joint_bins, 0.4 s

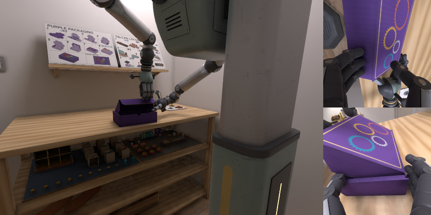R joints 59 35 -95 53 -23 61 134, 587 -104 860, -3 96 -29, 99 -1 -15, 111, tips 0 -66 144, 23 63 147, 0 63 147, -23 63 147. L joints 105 0 -118 91 -61 3 -4, 532 -49 960, 19 -2 -98, 98 -10 19, 51, tips 0 36 145, 23 -35 146, 0 -33 146, -23 -32 146. Torso joints 797. Base. Camera -278 398 1059, 80 -57 -18, -58 -82 1

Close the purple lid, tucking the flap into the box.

128 128 128 128 128 128 128 194 128 130 129 128 128 128 128 128 128 128 128 128 116 120 121 93 132 148 105 110 128 128 128 128 128 129 128 128 128 128 127 128 128 128 128 128
